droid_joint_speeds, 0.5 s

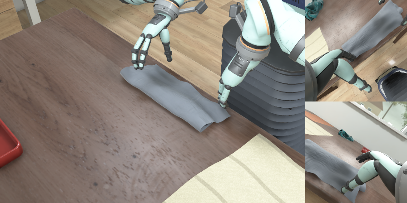R joints 55 48 -39 142 54 -110 114, 491 -87 54, 30 29 -91, 95 0 31, 81, tips 12 -10 103, 18 89 104, 3 90 105. L joints 76 57 -43 130 122 -122 130, 419 106 52, -47 -17 -87, -88 0 47, 81, tips 13 10 103, 18 -89 104, 3 -89 105. Torso joints 120. Base. Camera 957 494 629, -44 -57 -69, -75 66 -6

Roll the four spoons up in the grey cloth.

[0.00, 0.00, 0.00, 0.00, 0.00, 0.00, 0.00, 0.00, 0.000, 0.000, 0.000, 0.000, 0.000, 0.000, 0.000, 0.000, 0.000, 0.05, -0.01, 0.00, 0.06, -0.14, -0.02, 0.05, 0.00, 0.000, 0.000, 0.000, 0.000, 0.000, 0.000, 0.000, 0.000, 0.000, 0.000, 0.000, 0.000, 0.000]
